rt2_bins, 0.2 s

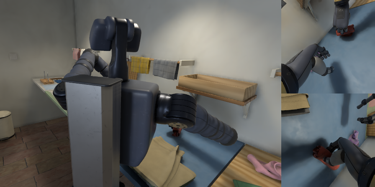R 534 -218 60, 30 -47 -83, 21 88 -42, 12, tips 17 31 125, 22 58 126, 4 57 125, -13 53 122, -28 53 109. L 551 15 103, 11 -14 -98, -59 79 -18, 40, tips 15 -19 124, 21 -74 126, 4 -74 125, -12 -75 122, -28 -77 109. Base. Camera -454 -217 556, 93 24 -27, 27 -96 5

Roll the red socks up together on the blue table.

0 129 134 125 105 136 131 254 128 128 128 128 128 128 128 128 128 128 128 128 128 128 128 128 128 128 128 128 128 148 128 128 128 128 128 128 128 128 128 128 128 128 128 128 128 128 128 128
